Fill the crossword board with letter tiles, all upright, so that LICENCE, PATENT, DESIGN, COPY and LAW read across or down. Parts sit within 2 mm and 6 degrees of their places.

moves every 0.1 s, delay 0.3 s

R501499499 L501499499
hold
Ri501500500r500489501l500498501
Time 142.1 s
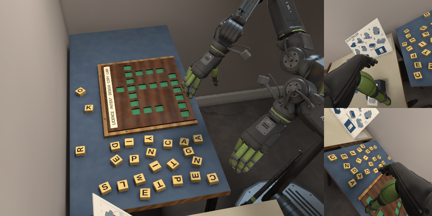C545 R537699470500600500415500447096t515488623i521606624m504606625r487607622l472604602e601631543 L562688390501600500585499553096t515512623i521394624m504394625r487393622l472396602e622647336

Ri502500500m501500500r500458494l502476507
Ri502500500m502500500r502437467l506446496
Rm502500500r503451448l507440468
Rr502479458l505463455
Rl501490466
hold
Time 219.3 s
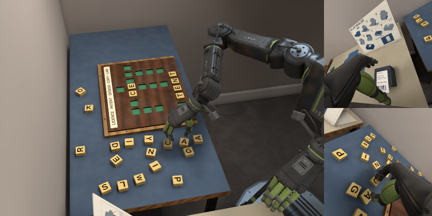C545 R520740445500600501403500474042t515518624i523575625m506575625r490540566l478539559e556684526 L582700368500600500585500553096t515512623i521394624m504394625r487393622l472396602e645656316

R505502498
hold
hold
hold
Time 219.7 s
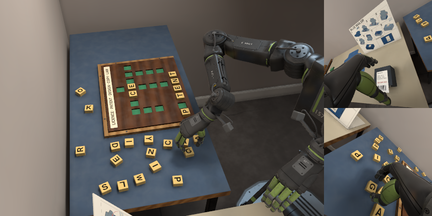C545 R527743439500600501404500474042t515518624i523575625m506575625r490540566l478539559e554687522 L582700368500600500585500553096t515512623i521394624m504394625r487393622l472396602e645656316

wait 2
R500498501
hold
R501499500
hold
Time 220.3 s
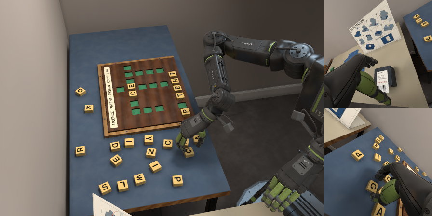C545 R527743439500600501404500474042t515518624i523575625m506575625r490540566l478539559e554687522 L582699368500600500585500553096t515512623i521394624m504394625r487393622l472396602e645656316

hold
R499504500
R497509501500499500500
R497512501
R498512501t500506500i500494500m500494500
R500510500t500502500i500499500m500499500
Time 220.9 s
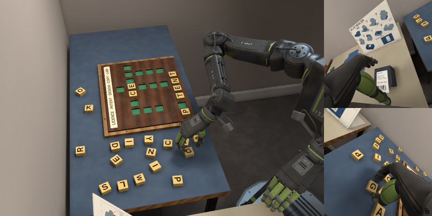C545 R527744439500600501404500474042t515518624i523575625m506575625r490540566l478539559e554687523 L582699368500600500585500553096t515512623i521394624m504394625r487393622l472396602e645656316

R501506499t501508499i500496499m500496499r500500498l501500499
R501504500t500504500i500495500m500495500r500501500l501500500
Ri500496500m500495500r500500501
Rt500501500i500501500m500500499r500500501
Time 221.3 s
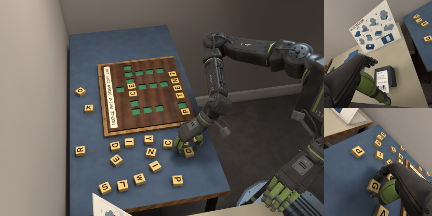C545 R526749440500600501404501473036t515522624i523572625m506572625r490540566l478539559e554689523 L582700368500600500585500553096t515512623i521394624m504394625r487393622l472396602e645656316

Rt501508498i500499499m500499498r500500498l500500499
Rt501515496i499495498m500495498r500500497l500500497
Rt501515496i499493498m500493498r500500497
R501497500t501514497i499492499m500492499r500500497l501500497
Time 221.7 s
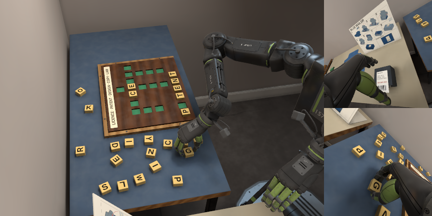C545 R526750440500600501404500473032t515524624i524571625m506571624r490540566l479539559e554689522 L582699368500600500585500553096t515512623i521394624m504394625r487393622l472396602e645656316

R501485500m499492498r500500497
R501472500r500500497l501501498
R499467500500498500500t501515496r500500497l500500498
R494470500500496500500e500486504
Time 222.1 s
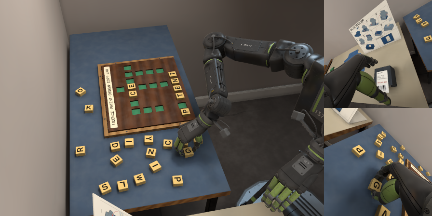C545 R526750440500600501404501473030t516526624i523570625m507570625r490540562l479540556e554689523 L582700368500600500585500553096t515512623i521394624m504394625r487393622l472396602e645656316

R483479502500490500500m500493498r500501497l500500498
R473490506500484500500
R467496513500479500500
R465497519499477500500r499501499l500501499
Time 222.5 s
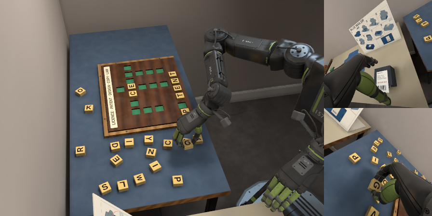C545 R523737440500600501405500468029t515526624i523570625m506570625r490540559l479540553e554685524 L582700368500600500585500553096t515512623i521394624m504394625r487393622l472396602e645656316

R467498526499476500500
R471498532500476501500
R475498539500476501500r500501499l500501499
R479499546500475501500
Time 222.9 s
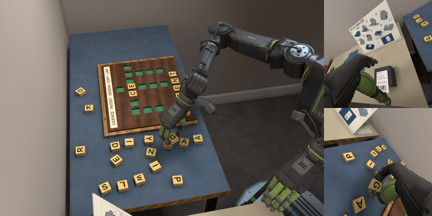C545 R509736446501600501420502441029t515526624i523570625m506570625r490541557l479541552e558681530 L582699368500600500585500553096t515512623i521394624m504394625r487393622l472396602e645656316

R483498553500475501500
R489498558500475500500
R495499564500475500500
R499499569500475501500
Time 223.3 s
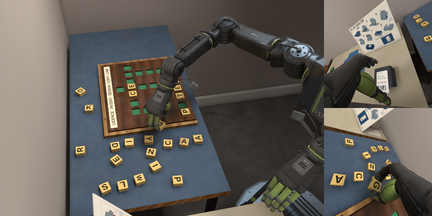C545 R498736465501600501445501416029t515526624i523570625m506570625r490542556l478542551e563679536 L582699368500600500585500553096t515512623i521394624m504394625r487393622l472396602e645656316

R504499576500475501500
R510500580500475500500
R515503581500476500500
R518508578501478500500
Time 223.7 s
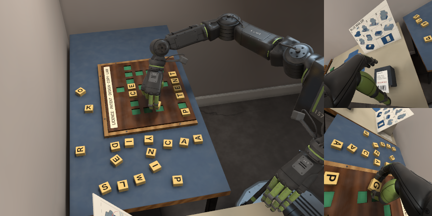C545 R495736494501600501478501402029t515526624i523570625m506570625r490542556l478542551e567678539 L582699368500600500585500553096t515512623i521394624m504394625r487393622l472396602e645656316

R517512563501482500500
R514515544501487500500
R508513522
R504509507
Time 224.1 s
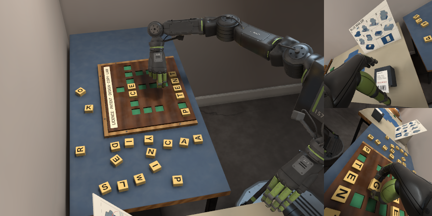C545 R502739531500600500513500401029t515526624i523570625m506570625r490542556l478542551e566680538 L582699368500600500585500553096t515512623i521394624m504394625r487393622l472396602e645656316

R502505500
hold
R502499499501499500500
hold
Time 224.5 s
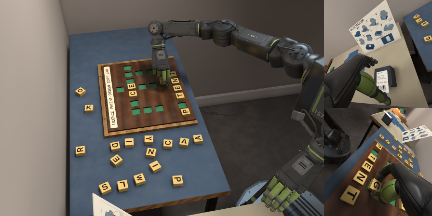C545 R504743537501600501519500402029t515526624i523570625m506570625r490542556l478542551e564682535 L582700368500600500585500553096t515512623i521394624m504394625r487393622l472396602e645656316

hold
Rt500515496r500501500
hold
hold
R502497499
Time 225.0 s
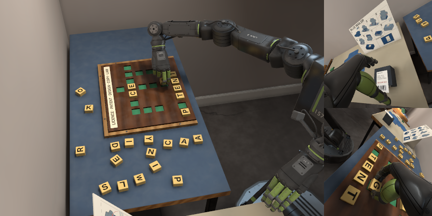C545 R504744537501600502519501402029t515526624i523570625m506570625r490542556l478542551e563682535 L582699368500600500585500553096t515512623i521394624m504394625r487393622l472396602e645656316

hold
hold
hold
R502501500500501500500
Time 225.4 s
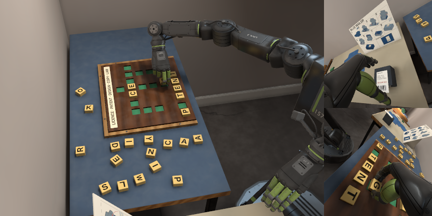C545 R504744536501600502520501402029t515526624i523570625m506570625r490543556l478542551e564682535 L582699368500600500585500553096t515512623i521394624m504394625r487393622l472396602e645656316

R502502500500502500500
R502503500
R502505500
R502505499
R501504499
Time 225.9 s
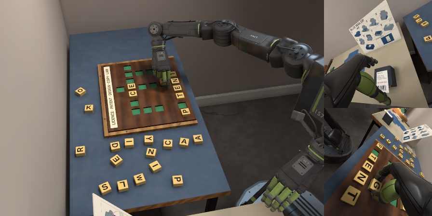C545 R504744537501600501518501402029t515526624i523570625m506570625r490543556l478542551e564682536 L582699368500600500585500553096t515512623i521394624m504394625r487393622l472396602e645656316

hold
hold
R502499499
hold
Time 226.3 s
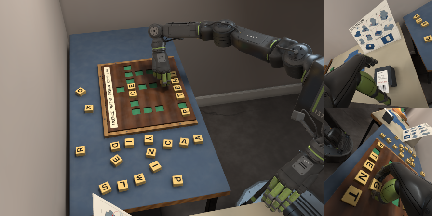C545 R504747536501600501518501402029t515526624i523570625m506570625r490543556l478542551e563683535 L582700368500600500585500553096t515512623i521394624m504394625r487393622l472396602e645656316

hold
Rt501511498i500494499m500494499
R501498500t500504499i500498499m500498499
R501497500t500499500i500501500m500501500
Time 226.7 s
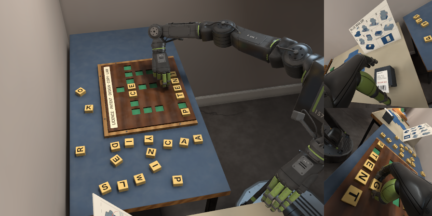C545 R505747536501600501518501402029t515526624i523570625m506570625r490543556l478542551e564683535 L582699368500600500585500553096t515512623i521394624m504394625r487393622l472396602e645656316

R502495500t500497500i500503500m500503500
R502490499t500496500i500505500m500505500
R502484497
R503481486t500497500i500502500m500502500r500498503l500499503
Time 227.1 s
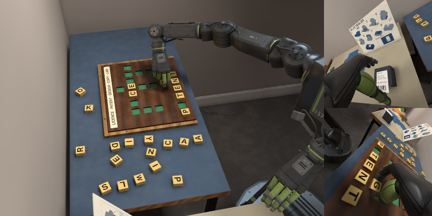C545 R504746537501600502518501402033t514524624i523572625m506572625r490543556l478542551e564683535 L582700368500600500585500553096t515512623i521394624m504394625r487393622l472396602e645656316

R504481473t501497500r500497504
R505486457500501500500r500498506l501498506
R506492445l500499503
R507497439499501500500l500500503
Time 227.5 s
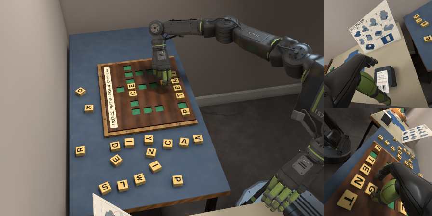C545 R505741533501600502518501402040t514520624i523575625m506576625r490541558l478541552e566680538 L582699368500600500585500553096t515512623i521394624m504394625r487393622l472396602e645656316

R507498436499502500500r500500502l500500502
R507498435r500500502
R507498435r500500502
R507498436500501500500r500500502l501500501
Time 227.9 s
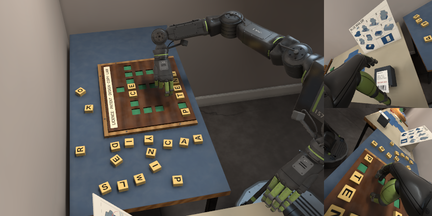C545 R507738506501600502516502401042t515519624i523575625m506575625r490540563l478540557e571677542 L582700368500600500585500553096t515512623i521394624m504394625r487393622l472396602e645656316

R507498436
R507498437499502501500
R506498437l500499501e480507480
R506498437e478509475
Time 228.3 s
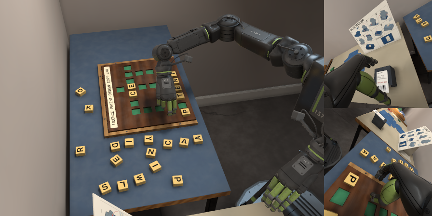C545 R509738482501600502515502401042t515519624i523575625m506575625r490540565l479540558e567679539 L582700368500600500585500553096t515512623i521394624m504394625r487393622l472396602e645656316

R506498437500501500500e477511471
R507499436500502500500e477513467
R507499437e478510465
R507501437499501501500e478510460
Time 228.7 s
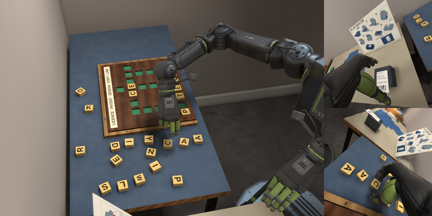C545 R511738454500600501513501401042t515519624i523575625m506575625r490540566l479539560e559683530 L582699368500600500585500553096t515512623i521394624m504394625r487393622l472396602e645656316

R506504439499502501500e480509458
R506507445
R504507455
R503507472
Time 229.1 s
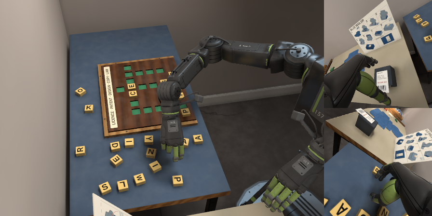C545 R513739427500600501511501401042t515519624i523575625m506575625r490540566l479539560e549688515 L582700368500600500585500553096t515512623i521394624m504394625r487393622l472396602e645656316

R502504487
R502502497
hold
hold
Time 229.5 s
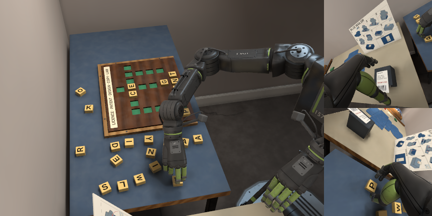C545 R515743410500600501510501400042t515519624i523575625m506575625r490540566l479539560e544691500 L582700368500600500585500553096t515512623i521394624m504394625r487393622l472396602e645656316

hold
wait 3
R501499501
hold
hold
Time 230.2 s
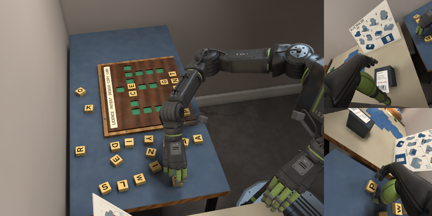C545 R515743410500600501510501400042t515519624i523575625m506575625r490540566l479539560e544691500 L582699368500600500585500553096t515512623i521394624m504394625r487393622l472396602e645656316

hold
R500503498
R500509496
R500513496
R500513498500500500500t500505500i500495500m500494500
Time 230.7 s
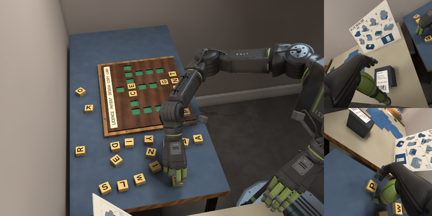C545 R515743410500600501510501400042t515519624i523575625m506575625r490540566l479539560e544691500 L582699368500600500585500553096t515512623i521394624m504394625r487393622l472396602e645656316

R501510499t500501500i500499500m500499500
R501507499t500507499i500497499m500497499r500500499l500500499
R501503500500500500500t500503500i500495500m500495500r500500501l501500500
R501501500i500496500m500496500
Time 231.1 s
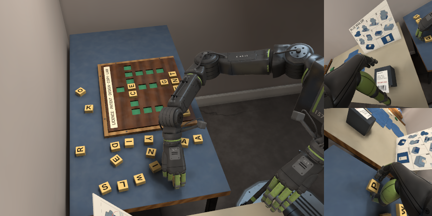C545 R514750409500600501510501401036t515521624i523572625m506572625r490540566l479539560e544694498 L582700368500600500585500553096t515512623i521394624m504394625r487393622l472396602e645656316

R501500500t500498501i500502501m500501501
Rt500506499i500500499m500499499r500500499l500500499
Rt501513497i499496499m500496498r500500497l500500498
Rt501517496i499491498m500491497l500500497
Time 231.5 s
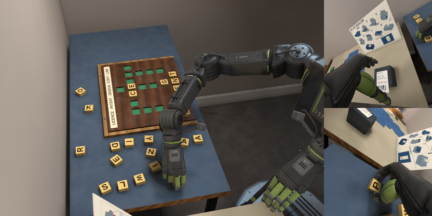C545 R514751409500600501510501401032t515523624i524570625m506570625r490540566l479539560e545695498 L582699368500600500585500553096t515512623i521394624m504394625r487393622l472396602e645656316

R501496500r500500497
R501484500r500500497l501501497
R501470501r500500497
R499464504500502500500r500500497l501501498e497482505
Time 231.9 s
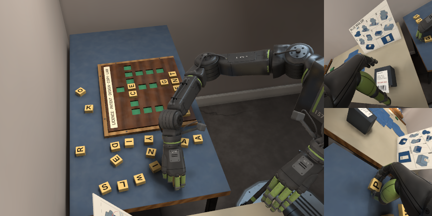C545 R514751409500600501510501401029t515525624i523570625m506569625r490540563l479539557e545695498 L582700368500600500585500553096t515512623i521394624m504394625r487393622l472396602e645656316

R496467508500506500500r500500497l500500498
R486479518500515500500
R478491529500524500500r500501497l500500498
R471496540500531500500
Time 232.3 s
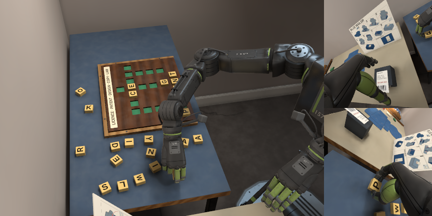C545 R513738410500600501506501400029t515525624i523570625m506569625r491540560l479540554e544689500 L582700368500600500585500553096t515512623i521394624m504394625r487393622l472396602e645656316

R468498547500535500500
R468499553499536500500r499501499l500501499
R470499554499536500500
R472499557500536500500
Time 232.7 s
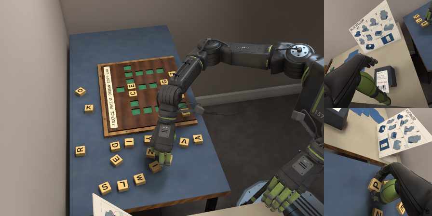C545 R503736423500600501470501405029t515525624i523570625m506569625r491541557l479540552e547686509 L582700368500600500585500553096t515512623i521394624m504394625r487393622l472396602e645656316

R474499559500536500500r500502499l500501499
R477499562500537500500e516491523
R480499563500537500500e515491520
R483499566500536500500e514491518
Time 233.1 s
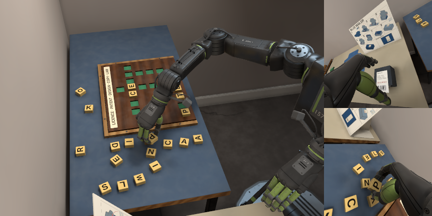C545 R490736448500600500425500434029t515525624i523570625m506569625r490541556l479541551e553684523 L582699368500600500585500553096t515512623i521394624m504394625r487393622l472396602e645656316

R486499568500536500500
R489498569500537500500
R493499569500537500500
R496499569501537500500
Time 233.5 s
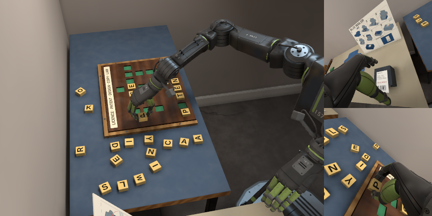C545 R480736480500600500401500488029t515525624i523570625m506569625r490543556l478542550e562679534 L582700368500600500585500553096t515512623i521394624m504394625r487393622l472396602e645657316

R500499569501536500500
R503499568500536500500
R507499567500536500500
R510499566501536499500
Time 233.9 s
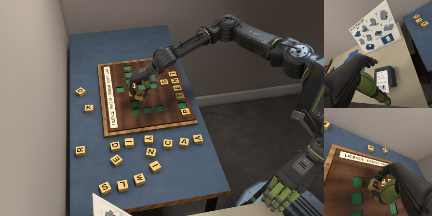C545 R478736510500600500409499542029t515525624i523570625m506569625r490543556l478542550e567678539 L582699368500600500585500553096t515512623i521394624m504394625r487393622l472396602e645657316

R513500564501536499500
R515504561500535500500
R516508553500532500500
R514511540501525500500
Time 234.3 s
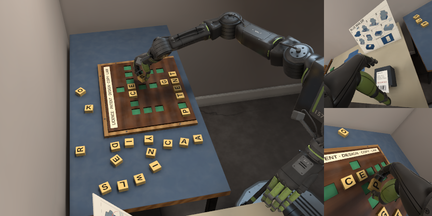C545 R481736536500600501438500579029t515525624i523570625m506569625r490543556l478542550e569677541 L582699368500600500585500553096t515512623i521394624m504394625r487393622l472396602e645657316

R510513525501516499500
R505511512501508499500
R502507503
R501503500
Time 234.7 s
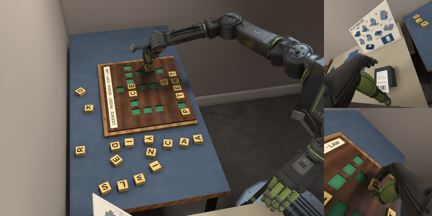C545 R487741557501600501478499598029t515525624i523570625m506569625r490543556l478542550e568678540 L582699368500600500585500553096t515512623i521394624m504394625r487393622l472396602e645657316

R501500499
hold
hold
hold
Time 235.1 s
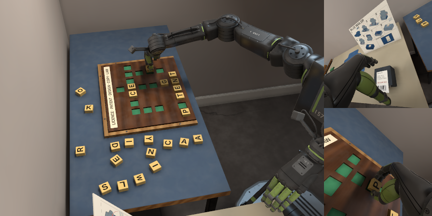C545 R487743558501600502480498598029t515525624i523570625m506569625r490543556l478542550e568679539 L582700368500600500585500553096t515512623i521394624m504394625r487393622l472396602e645657316

hold
R501498499
hold
hold
R502498499
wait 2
R501500500
R500501500
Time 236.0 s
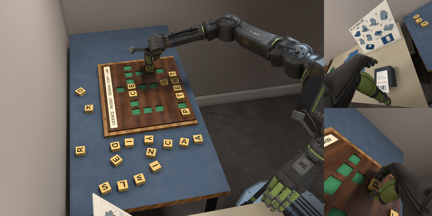C545 R487743558501600502480498598029t515525624i523570625m506569625r490543556l478542550e568679539 L582699368500600500585500553096t515512623i521394624m504394625r487393622l472396602e645657316

R500503499
R501504499
R502505500
R502504500
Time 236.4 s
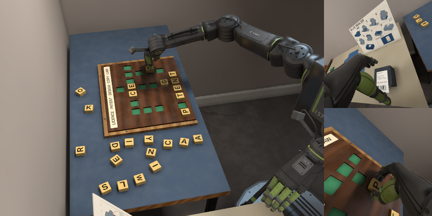C545 R487744558501600502480498598029t515525624i523570625m506569625r490543556l478542550e567679539 L582699368500600500585500553096t515512623i521394624m504394625r487393622l472396602e645657316

hold
hold
hold
Rt501511498i500494499m499494499
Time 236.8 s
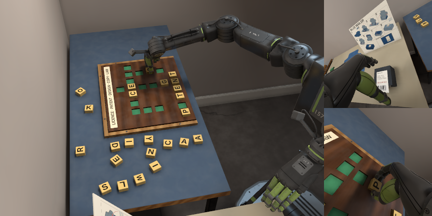C545 R487747558501600502480498598029t515525624i523570625m506569625r490543556l478542550e567680539 L582699368500600500585500553096t515512623i521394624m504394625r487393622l472396602e645657316

R501497499t500504500i500498500m500498500
R501496499t500499500i500501500m500501500
R501494499t500497500i500503500m500503500
R501487500t500496500i500504500m500504500
R502479500
